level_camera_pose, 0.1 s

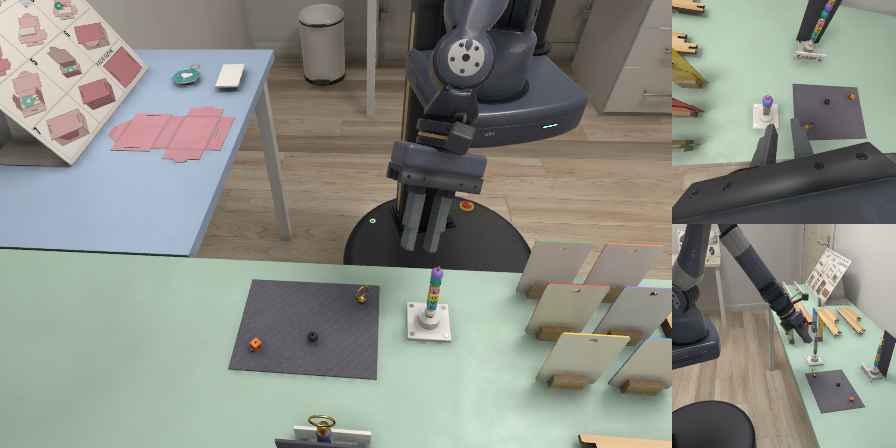R 91 440 386, -21 81 -54, -94 -33 -13, 22. Camera 566, -3 72 69, 100 4 0
R523610346479581446406467487022

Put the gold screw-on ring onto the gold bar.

R520612347487583445415462464022
